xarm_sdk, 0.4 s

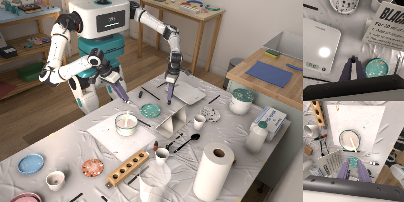R 503 -206 167, 23 42 -88, -97 5 -23, 30. L 563 98 59, 0 0 -100, 44 -90 0, 15. Base. Camera 1276 -854 903, -54 60 -60, 70 71 8
right.set_servo_cartesian([503.1, -206.0, 166.8, -165.4, 24.7, -86.7])
right.set_gripper_position(199)
left.set_servo_cartesian([563.4, 98.2, 58.9, 179.8, 0.0, 26.0])
left.set_gripper_position(102)
base.move(0.0, 0.0, 0.0)

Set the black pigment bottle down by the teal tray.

right.set_servo_cartesian([503.1, -205.9, 166.7, -165.4, 24.7, -86.7])
left.set_servo_cartesian([563.4, 98.3, 52.6, 179.8, 0.0, 26.0])
left.set_gripper_position(65)
